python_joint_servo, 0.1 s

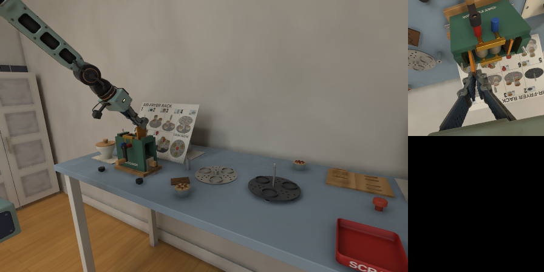R joints 9 5 3 128 17 3 -19, 568 -54 209, 70 -6 -71, 8 100 0, 5. Torso joints 349. Base. Camera -81 -690 373, 86 45 -25, 46 -89 -2
arm.servo_j([0.160, 0.081, 0.050, 2.230, 0.303, 0.057, -0.327])
arm.gripper.move(0.005)
torso.move(0.349)
base.move(0.000, 0.000, 0.000)

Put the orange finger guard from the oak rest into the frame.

arm.servo_j([0.301, 0.116, 0.198, 2.251, 0.332, 0.002, -0.365])
arm.gripper.move(0.000)
